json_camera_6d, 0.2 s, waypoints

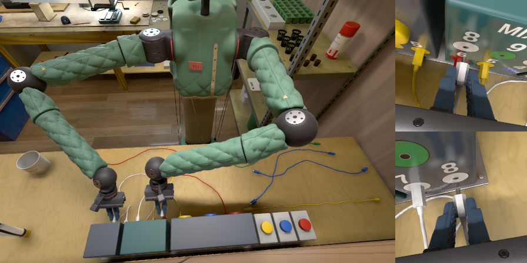R -375 388 805, 2 94 35, -100 4 -5, 15. L -152 337 758, 3 94 34, -100 5 -5, 15. Base. Camera 1909, 2 -57 -82
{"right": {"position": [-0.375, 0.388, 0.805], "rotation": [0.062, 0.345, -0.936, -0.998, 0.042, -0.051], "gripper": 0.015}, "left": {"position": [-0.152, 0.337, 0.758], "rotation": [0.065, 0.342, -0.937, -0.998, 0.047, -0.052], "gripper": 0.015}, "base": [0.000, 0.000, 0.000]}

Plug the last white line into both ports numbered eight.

{"right": {"position": [-0.375, 0.391, 0.800], "rotation": [0.062, 0.345, -0.937, -0.998, 0.042, -0.051], "gripper": 0.000}, "left": {"position": [-0.152, 0.340, 0.753], "rotation": [0.065, 0.342, -0.938, -0.998, 0.047, -0.052], "gripper": 0.000}, "base": [0.001, 0.000, 0.000]}
